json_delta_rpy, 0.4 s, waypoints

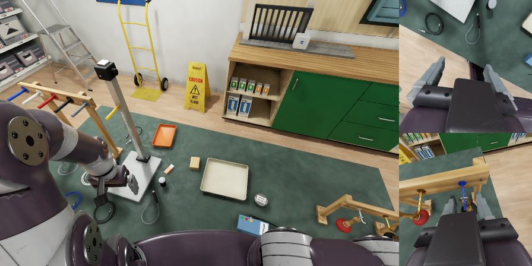R 148 -761 170, 76 -29 -58, -35 -94 1, 46. L 286 251 315, 0 0 -100, 0 -100 0, 94. Base. Camera 18 -6 900, 66 -2 -75, -4 -100 0

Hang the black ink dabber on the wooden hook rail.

{"right": {"position": {"x": -34.6, "y": 12.4, "z": 3.7}}, "left": {"position": {"x": -0.5, "y": 0.1, "z": 0.1}, "rotation": {"roll": -0.3, "pitch": -0.1, "yaw": -0.1}}, "base": {"forward": 0.2, "left": 0.2, "turn_left": 0.0}}
